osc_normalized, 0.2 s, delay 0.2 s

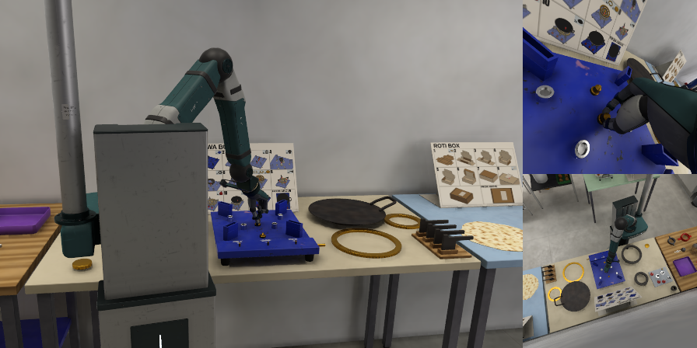R 352 -388 881, 0 0 -100, 58 -82 0, 0, tips 6 37 123, 19 56 125, 7 45 70. Base. Camera -1115 62 1464, 92 -29 -26, -29 -96 3

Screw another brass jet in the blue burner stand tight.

[0.000, 0.000, 0.000, 0.000, 0.000, 0.000, 0.83, -0.015, -0.016, -0.006, 0.011, 0.012, -0.002, 0.000, 0.000, 0.000, 0.000, 0.000, 0.000]
